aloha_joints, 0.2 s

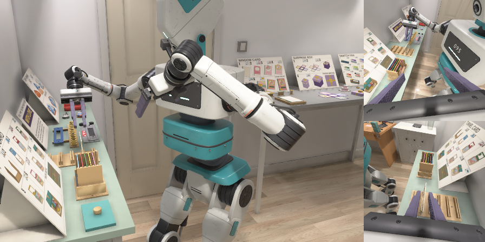R joints -27 62 53 112 -67 94 -53, 348 -381 146, 32 64 -70, 90 -44 0, 26. L joints 87 49 -51 104 -43 92 -25, 339 94 320, -29 -70 -65, -96 19 22, 128. Torso joints 325. Base. Camera 986 794 579, -70 -65 -31, -68 73 1
[1.516, 0.863, -0.891, 1.821, -0.756, 1.601, -0.438, 1.00, -0.463, 1.075, 0.920, 1.959, -1.168, 1.645, -0.916, 0.20, 0.325, 0.000, 0.000, 0.000]

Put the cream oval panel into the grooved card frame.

[1.516, 0.863, -0.891, 1.820, -0.756, 1.601, -0.438, 1.00, -0.470, 1.057, 0.860, 1.967, -1.199, 1.599, -0.939, 0.15, 0.325, 0.000, 0.000, 0.000]
